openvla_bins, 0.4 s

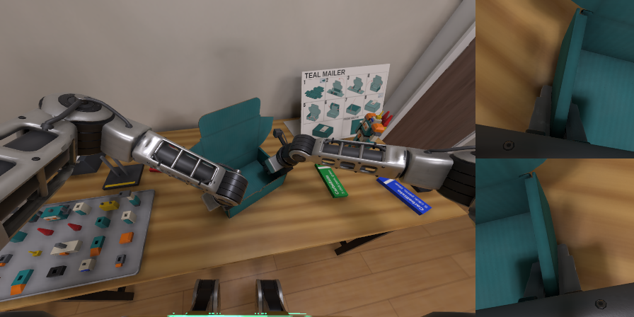R 118 33 618, -27 29 92, 83 -41 37, 9. L -67 129 532, -25 31 92, 83 -42 37, 10. Base. Head 0 48. Camera 1262, 0 -67 -74

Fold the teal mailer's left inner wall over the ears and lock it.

128 128 129 128 128 128 77 128 128 128 128 129 128 69 128 128 128 128 128
